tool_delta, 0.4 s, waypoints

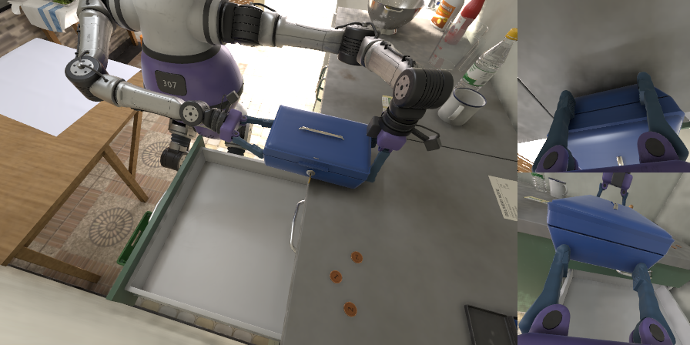R 37 473 442, 95 14 -29, -29 0 -96, 100. L 298 459 362, -1 100 1, -29 0 -96, 100. Camera 790, 3 82 57, 100 -3 0

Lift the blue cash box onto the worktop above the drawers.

R500498510498500501500 L490501503500498502501
